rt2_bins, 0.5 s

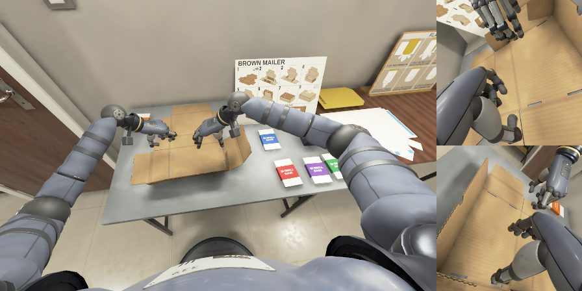R 519 -19 91, -1 -5 -100, 10 99 -5, 81, tips 15 2 126, 21 98 127, 4 98 126, -13 100 121, -28 99 105. L 564 177 65, 1 -2 -100, -30 95 -2, 23, tips 16 -20 107, 16 -74 108, 6 -43 74, -10 -40 66, -21 -39 59. Base. Head -6 54. Camera 123 -7 627, 59 -6 -81, -11 -99 0

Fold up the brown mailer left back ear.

0 130 143 80 128 128 128 19 128 128 128 128 130 128 128 128 128 128 128 128 128 128 128 153 159 110 122 126 137 186 129 132 128 128 124 129 128 128 129 128 128 129 128 128 129 128 128 128 128 128
